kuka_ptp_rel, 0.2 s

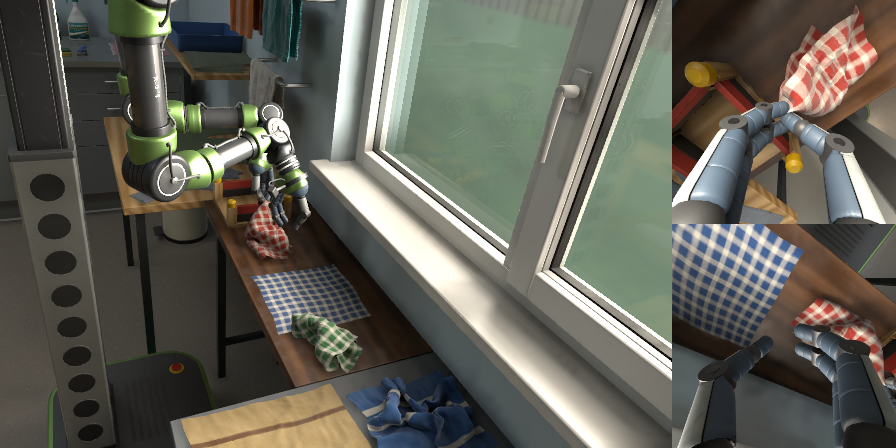R joints -29 -5 102 -40 -91 -99, 426 -109 142, 0 0 -100, -58 82 0, 23, tips 0 -21 145, 12 20 147, -12 19 146. L joints -10 -1 93 37 -109 59, 420 93 117, 8 -7 -99, -71 -70 -1, 0, tips 0 5 144, 12 -3 146, -12 0 146. Torso joints 779. Base. Camera -38 -1247 822, 41 77 -48, 90 -42 10

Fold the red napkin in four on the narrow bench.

R: PTP_REL {A1 -1.34, A2 2.28, A3 -3.55, A4 -0.17, A5 -1.81, A6 3.91}
R: GRIP(23.6)
L: PTP_REL {A1 3.29, A2 -0.79, A3 -0.42, A4 5.29, A5 1.53, A6 2.99}
